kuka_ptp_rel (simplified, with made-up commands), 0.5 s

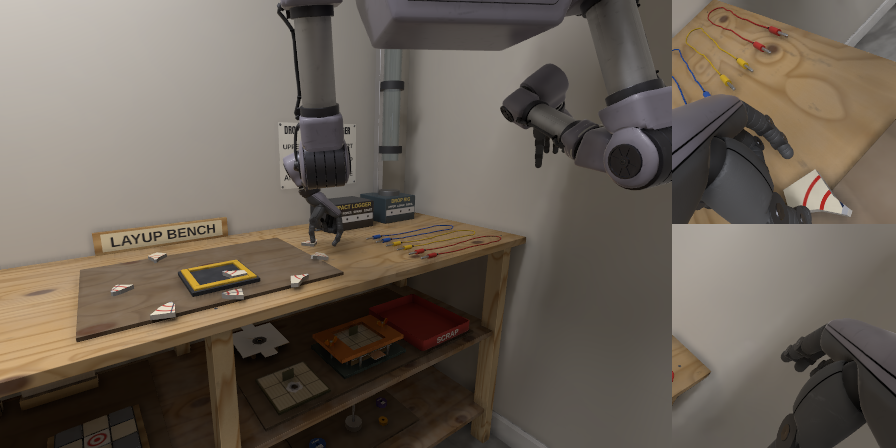R joints -24 12 139 -31 -81 52, 330 -402 294, 20 -20 -96, 64 -71 28, 96, tips 15 -12 123, 26 105 124, 5 106 125, -16 106 122, -40 102 103. L joints 6 -5 89 21 -93 -73, 406 182 58, -12 19 -98, -22 95 21, 29, tips 15 -16 124, 23 -77 125, 5 -43 74, -11 -40 66, -27 -37 59. Torso joints 751. Base. Camera -583 233 338, 97 -8 -23, -9 -100 0

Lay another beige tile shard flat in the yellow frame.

R: PTP_REL {A1 0.04, A2 0.15, A3 0.00, A4 0.07, A5 -0.07, A6 0.08}
L: PTP_REL {A1 0.42, A2 -0.05, A3 -1.59, A4 -0.05, A5 0.99, A6 -0.62}
L: GRIP(29.3)
